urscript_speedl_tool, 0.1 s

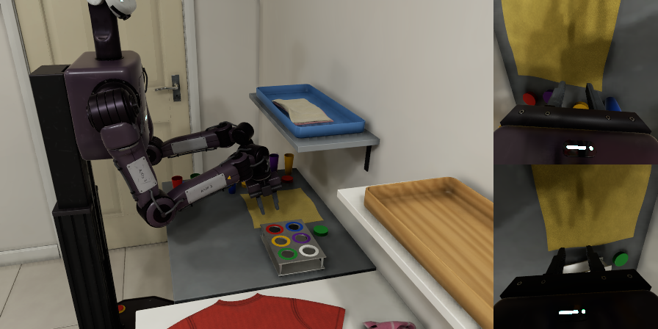R 74 731 1224, 23 97 5, 95 -23 21, 40. L 31 732 1425, 23 97 5, -95 23 -21, 40. Base. Camera 797, 0 42 91, 100 1 0

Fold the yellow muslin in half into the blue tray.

speedl(in_tool([0.004, 0.097, 0.077, 0.31, 0.00, 0.04]), a=5) # right
rq_move(161) # right
speedl(in_tool([0.000, -0.099, 0.079, -0.31, -0.01, -0.01]), a=5) # left
rq_move(163) # left
set_base([0.000, 0.000, 0.00])
